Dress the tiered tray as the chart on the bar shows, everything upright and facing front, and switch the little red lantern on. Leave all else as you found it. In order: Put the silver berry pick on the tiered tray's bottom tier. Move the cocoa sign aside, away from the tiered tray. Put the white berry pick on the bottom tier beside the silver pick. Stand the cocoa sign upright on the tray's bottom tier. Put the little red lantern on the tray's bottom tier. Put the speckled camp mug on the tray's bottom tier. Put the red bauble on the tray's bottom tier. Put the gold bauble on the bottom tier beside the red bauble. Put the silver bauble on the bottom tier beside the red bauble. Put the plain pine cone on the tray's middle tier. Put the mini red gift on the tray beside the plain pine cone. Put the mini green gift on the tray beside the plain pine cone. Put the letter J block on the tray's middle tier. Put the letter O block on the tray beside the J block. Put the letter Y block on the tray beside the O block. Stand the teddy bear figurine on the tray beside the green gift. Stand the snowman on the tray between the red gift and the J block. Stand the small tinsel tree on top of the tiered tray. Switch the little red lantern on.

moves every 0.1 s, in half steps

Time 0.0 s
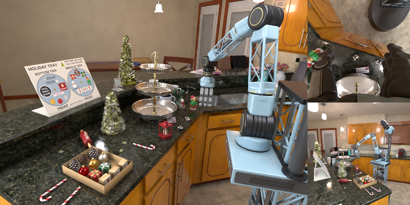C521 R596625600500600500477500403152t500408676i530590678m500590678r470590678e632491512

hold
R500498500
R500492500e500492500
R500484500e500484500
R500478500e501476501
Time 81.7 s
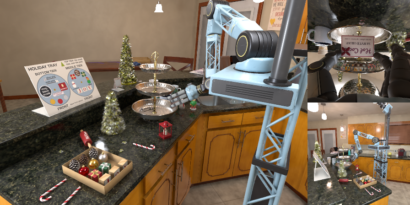C521 R543623601423548541451496413094t500437676i530599675m500555678r470599675e601477606

R435526513519484532500e514612535
R434538523515490528500e501608528
R436546536509498522500e493596521
R443546545502504516500
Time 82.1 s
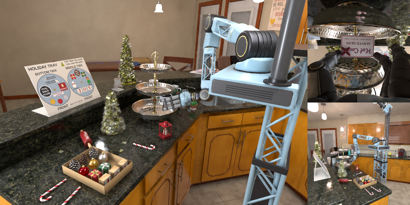C521 R530631606414530540457496410094t500437676i530599675m500555678r470599675e601498611

R450540549497510509500
R459538549497514500500
R463540545496514493500
R470542532495512487500
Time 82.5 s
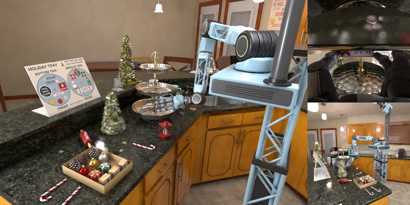C521 R521639616417531546450495414094t500437676i530599675m500555678r470599675e597506612

R475540518495510485500e469506495
R486526506
hold
R501500501499502499500
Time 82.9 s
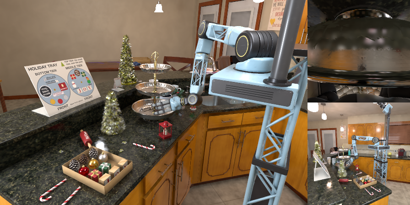C521 R519644617421537548447496415094t500437676i530599675m500555678r470599675e592508612

hold
hold
hold
R500502500
R500504500
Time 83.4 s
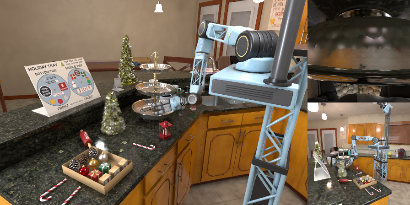C521 R519644617421537549446496416094t500437676i530599675m500555678r470599675e592507611

R500506500
R500504500
R500504500
R501504499
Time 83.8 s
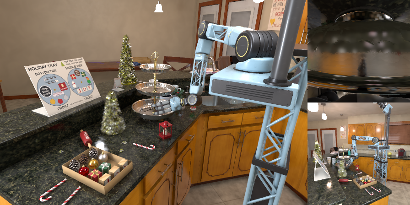C521 R519645618421537549446496416094t500438676i530599675m500555678r470599675e592508612

R500500500
R500498500
hold
hold
hold
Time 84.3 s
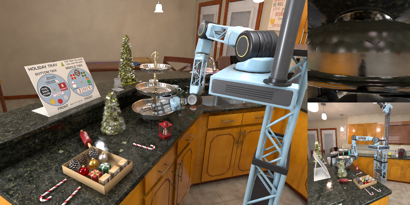C521 R519645618421537549446496416094t500438676i530599675m500555678r470599675e592508611

hold
Rt500512500m500483499
Rt500505500m500493500
Rt500499500m500500501
Rm500501500
Rt500499500
Rt500499500m500500499
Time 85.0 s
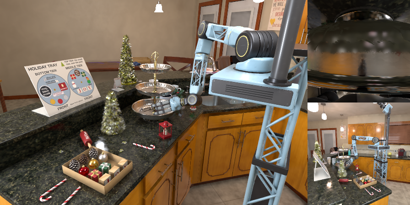C521 R519645618421537549446496416098t500436676i530599675m500558678r470599675e592508611

Rt500498501m500501500
hold
hold
Rt500497500i500507496m500502500r500507496
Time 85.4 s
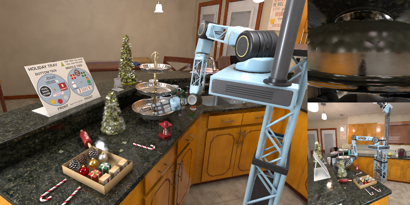C521 R519645618421537549446496416101t500434676i530599675m500559678r470599675e592508611

Rt500495500i500514491m500505500r500514491
R501500499t500494500i500515491m500508500r500514491
R506490497500502503500i500514490r500513491
R514478494500504506500i500512490r500513490
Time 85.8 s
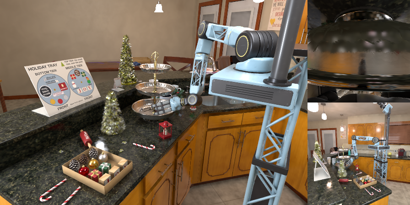C521 R519645617421537549446496416111t500430677i530613667m500564678r470612667e592508612

R525466485500502508500t500499499i500509492r500510492
R533462477500500508500t500501499i500506495
R540464466500496508500t500502499i500504497r500503497
R544468459499492507500t500503500m500499500e535486503
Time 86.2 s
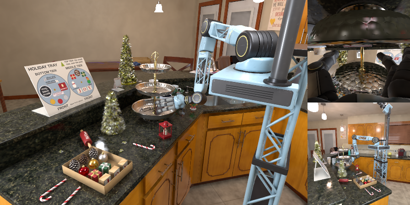C521 R526637613419533549446493416115t500428676i530624657m500566678r470624658e598504612

R548472452497488503500m500498500e540484502
R551472449497486500500t500505501i500497502m500492501r500500499
R559472438496482496500t500502500i500499500m500499500r500503497
R568472429496476493500t500504500i500501499m500498500
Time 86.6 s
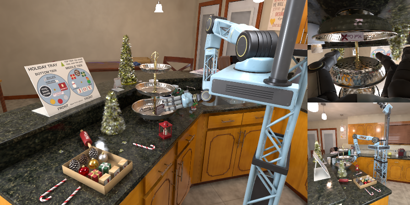C521 R536631602415534541454490412106t500432676i530622659m500562679r470619662e604499612

R567474421497468489500m500499499e517446491
R562478415498462484500t500503500m500497500
R543482414500458483500t500504500m500497500
R522484416502456483500t500504500m500496500
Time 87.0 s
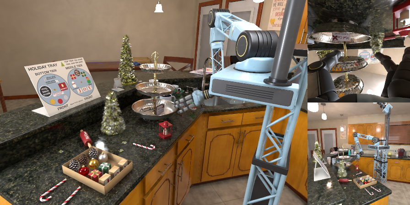C521 R548626587412542522472492404103t500434676i530625656m500561678r470621661e604487610

R507490429502460486500t500504500
R499494446501468487500t500503500
R496498469500480492500t500503500
R497500489500490497500t500501500i500499501m500495500r500503497
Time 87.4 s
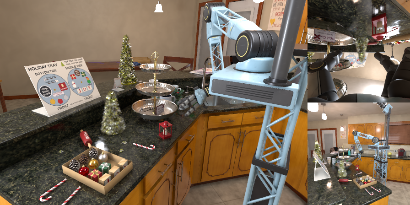C521 R549624573413550501497495400096t500439676i530625656m500558678r470621661e596480606

Rt500499500m500499500r500504496
Rt500499500
Rt500502500m500502500
R499500499
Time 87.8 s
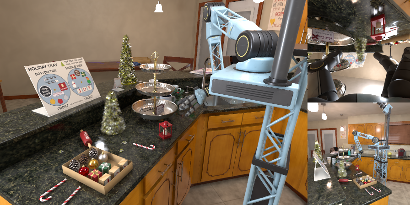C521 R549624572413550499498495400094t500438676i530624657m500556678r470620661e596480606

Ri500500499
hold
R496498493500496500500t500502500i500501499m500499500
R490498476501486496500t500503500i500500501m500495500r500504496
